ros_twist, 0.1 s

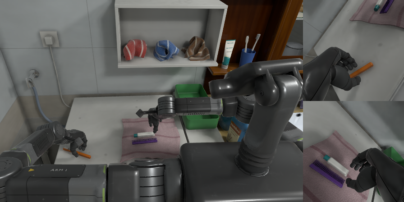R 490 171 75, 2 0 -100, 98 21 2, 31, tips 15 24 124, 21 69 125, 4 70 125, -13 70 121, -27 72 109. L 396 498 28, 0 0 -100, -92 39 0, 26, tips 15 -26 124, 21 -67 126, 4 -67 125, -13 -67 121, -27 -70 109. Base. Camera -301 249 786, 81 -7 -58, -6 -100 3

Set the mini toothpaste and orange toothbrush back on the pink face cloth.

right_twist: {linear: {x: 0.042, y: 0.104, z: -0.059}, angular: {x: -0.02, y: 0.05, z: -0.11}}
right_gripper: {position: 0.031}
right_thumb: {thumb_x: 0.000, thumb_y: 0.000, thumb_z: 0.000}
right_index: {index_x: 0.000, index_y: 0.000, index_z: 0.000}
right_middle: {middle_x: 0.000, middle_y: 0.000, middle_z: 0.000}
right_ring: {ring_x: 0.000, ring_y: 0.000, ring_z: 0.000}
right_little: {little_x: 0.000, little_y: 0.000, little_z: 0.000}
left_twist: {linear: {x: -0.005, y: 0.004, z: -0.017}, angular: {x: 0.00, y: 0.00, z: 0.00}}
left_gripper: {position: 0.026}
left_thumb: {thumb_x: 0.000, thumb_y: 0.000, thumb_z: 0.000}
left_index: {index_x: 0.000, index_y: 0.000, index_z: 0.000}
left_middle: {middle_x: 0.000, middle_y: 0.000, middle_z: 0.000}
left_ring: {ring_x: 0.000, ring_y: 0.000, ring_z: 0.000}
left_little: {little_x: 0.000, little_y: 0.000, little_z: 0.000}
cmd_vel: {linear: {x: 0.000, y: 0.000}, angular: {z: 0.00}}
